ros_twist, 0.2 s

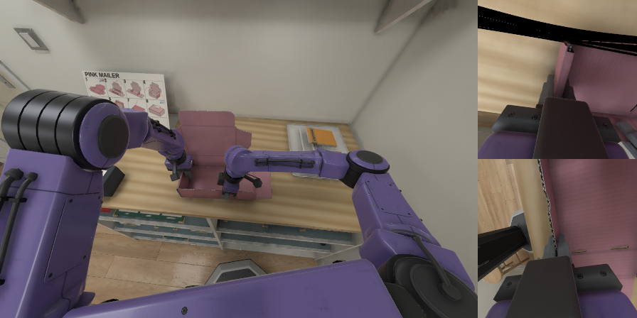R 409 3 861, -5 27 -96, 98 -16 -10, 8. L 529 165 843, 0 -1 -100, -18 -98 1, 17. Base. Head -8 52. Camera 124 -10 1448, 61 -8 -79, -14 -99 0

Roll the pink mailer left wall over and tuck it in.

right_twist: {linear: {x: 0.000, y: 0.000, z: 0.000}, angular: {x: 0.00, y: 0.00, z: 0.00}}
right_gripper: {position: 0.000}
left_twist: {linear: {x: 0.001, y: 0.000, z: 0.015}, angular: {x: 0.02, y: 0.00, z: 0.01}}
left_gripper: {position: 0.009}
cmd_vel: {linear: {x: 0.000, y: 0.000}, angular: {z: 0.00}}
head: {pan: 0.00, tilt: 0.00}
